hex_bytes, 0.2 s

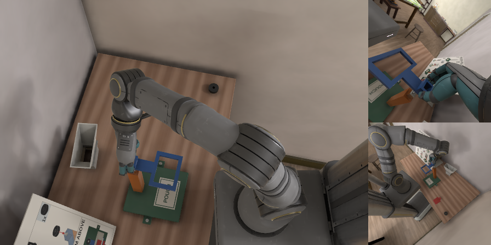R -98 890 287, -1 100 0, -16 0 -99, 22, tips 14 19 105, 18 54 105, 3 53 106. Base. Camera 1166, 3 91 40, 100 -3 0

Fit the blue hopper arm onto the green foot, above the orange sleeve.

8027FC81B7F98267FEE8F800800800800800800800800800800800800
